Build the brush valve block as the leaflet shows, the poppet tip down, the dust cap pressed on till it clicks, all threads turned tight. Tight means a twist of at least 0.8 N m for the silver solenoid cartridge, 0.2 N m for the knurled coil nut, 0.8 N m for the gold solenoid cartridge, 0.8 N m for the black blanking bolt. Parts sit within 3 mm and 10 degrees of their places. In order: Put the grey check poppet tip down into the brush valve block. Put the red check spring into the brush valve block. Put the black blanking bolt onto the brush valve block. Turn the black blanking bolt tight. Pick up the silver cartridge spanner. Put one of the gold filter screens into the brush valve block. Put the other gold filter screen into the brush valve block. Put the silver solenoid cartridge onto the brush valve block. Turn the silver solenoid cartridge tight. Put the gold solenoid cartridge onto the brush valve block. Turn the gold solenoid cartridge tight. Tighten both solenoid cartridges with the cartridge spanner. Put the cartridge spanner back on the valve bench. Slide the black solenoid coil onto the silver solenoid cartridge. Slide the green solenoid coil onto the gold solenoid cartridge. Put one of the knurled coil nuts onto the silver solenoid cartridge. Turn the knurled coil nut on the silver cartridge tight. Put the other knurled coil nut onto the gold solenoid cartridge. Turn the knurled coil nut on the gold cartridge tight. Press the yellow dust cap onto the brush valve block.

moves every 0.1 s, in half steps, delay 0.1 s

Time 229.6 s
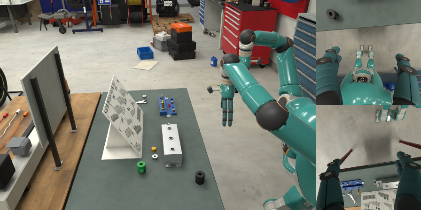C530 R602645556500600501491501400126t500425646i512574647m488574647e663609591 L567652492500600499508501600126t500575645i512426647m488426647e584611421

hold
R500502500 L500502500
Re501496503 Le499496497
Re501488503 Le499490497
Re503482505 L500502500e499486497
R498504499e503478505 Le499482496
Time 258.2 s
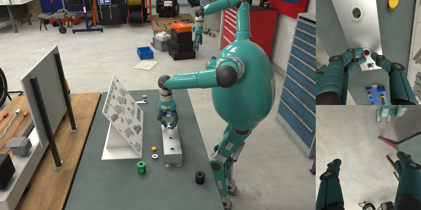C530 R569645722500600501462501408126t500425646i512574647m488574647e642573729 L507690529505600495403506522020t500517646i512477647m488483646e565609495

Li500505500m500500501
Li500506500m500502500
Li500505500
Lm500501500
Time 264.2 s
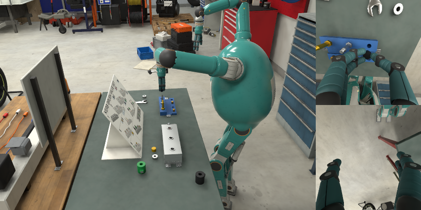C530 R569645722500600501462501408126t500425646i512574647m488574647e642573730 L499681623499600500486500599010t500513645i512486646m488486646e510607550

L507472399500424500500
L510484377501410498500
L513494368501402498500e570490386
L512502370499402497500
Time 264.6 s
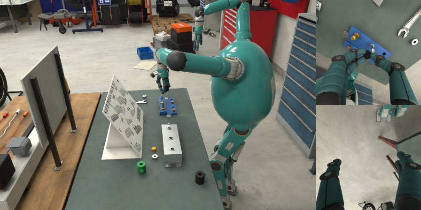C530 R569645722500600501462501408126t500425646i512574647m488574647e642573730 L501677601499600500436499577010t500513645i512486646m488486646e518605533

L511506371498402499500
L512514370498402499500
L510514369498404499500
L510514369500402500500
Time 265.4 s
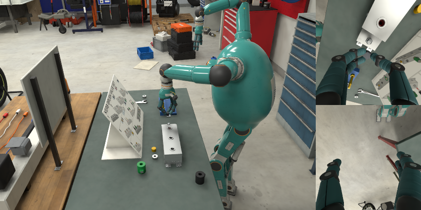C530 R569645722500600501462501408126t500425646i512574647m488574647e642573729 L506682541500600500423500436010t500513645i512486646m488486646e564610495

L506508414500438500500
L504508440500456500500
L501502471500476500500
L501502492498494499500
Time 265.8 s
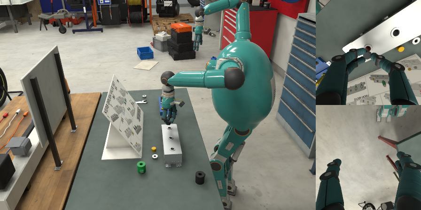C530 R569645722500600501462501408126t500425646i512574647m488574647e642574730 L507683527500600500450500413010t500513645i512486646m488486646e573611493

L500500500
hold
hold
L502512501501500498500
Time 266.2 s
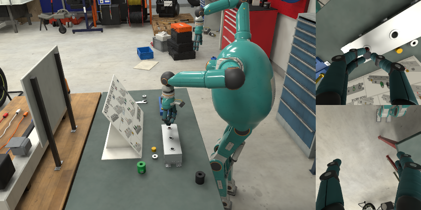C530 R569645722500600501462501408126t500425646i512574647m488574647e642574730 L507683527500600500450500414010t500513645i512486646m488486646e572611493

L501524503502500494500
L502526501
L502520501
L502510501
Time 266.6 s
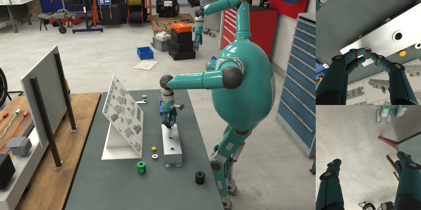C530 R569645722500600501462501408126t500425646i512574647m488574647e642574730 L508688527503600500450502414010t500513645i512486646m488486646e571610493

hold
L500500500
Lt500491497m500508497
L500500500500504500500
L500500500500522500500
L499500502500546500500
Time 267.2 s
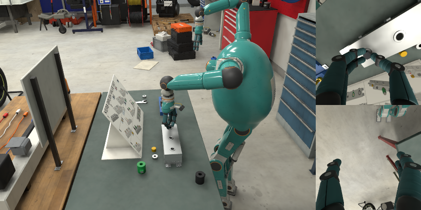C530 R569645722500600501462501408126t500425646i512574647m488574647e642574730 L508689528502600500447502415010t500513645i512486646m488486646e570610493

L499500502500576500500e496506499
L499500502500602500500
L499500502500614500500
L499502502498616499500e498502499
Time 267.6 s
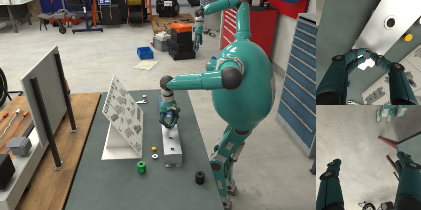C530 R569645722500600501462501408126t500425646i512574647m488574647e642573730 L508689528502600499407502463010t500513645i512486646m488486646e569610493

L499502502499616502500
L501500503500616500500
L501500503500614500500e503504499
L501502503500614500500
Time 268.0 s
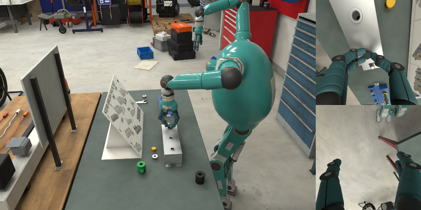C530 R569645722500600501462501408126t500425646i512574647m488574647e642574730 L508689528501600497407502538010t500513645i512487646m488487646e569611493

L502500501499616502500
L502500501499616502500e509504497
L502502501500616500500
L502502501500616500500
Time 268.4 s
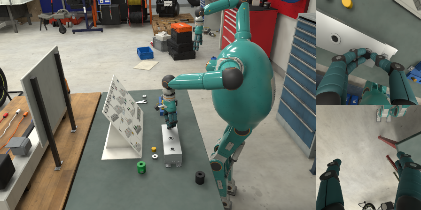C530 R569645722500600501462501408126t500425646i512574647m488574647e642573729 L508689529498600498479502598010t500513645i512486646m488487646e571611493

L503500499500616500500e509506499
L503500499500616500500
L503502499499616502500
L501502498499616502500e508504496
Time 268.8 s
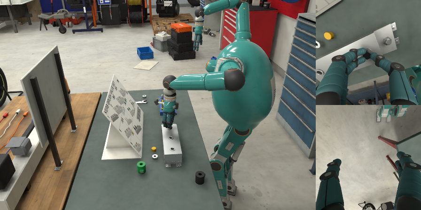C530 R569645722500600501462501408126t500425646i512574647m488574647e642574730 L509689529498600500561502579010t500513645i512487646m488487646e573612492

L501500498498616499500
L501500498498616499500
L499502497500616500500e503506499
L499500497500610500500
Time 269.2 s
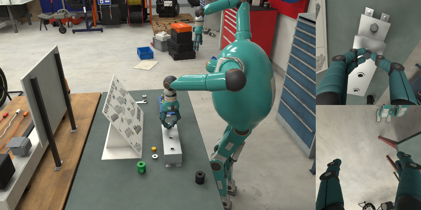C530 R569645722500600501462501408126t500425646i512574647m488574647e642573729 L509689528498600501600502504010t500513645i512487646m488487646e574613492

L500500500500568500500
L500502500500524500500
hold
hold
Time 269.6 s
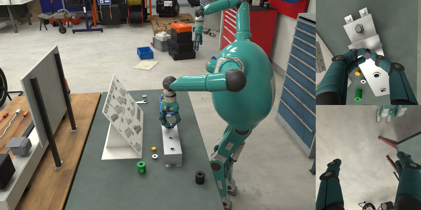C530 R569645722500600501462501408126t500425646i512574647m488574647e642573730 L509689528499600502593502463010t500513645i512487646m488487646e574613492

Lt500493497i500505498m500505498
Lt500498499i500502499m500502499
Lt500501500i500499500m500499500
L499500502500496500500t500502500i500498500m500498500
L499500502500476500500t500503500i500497500m500497500
L499500502500454500500t500504500i500496500m500496500
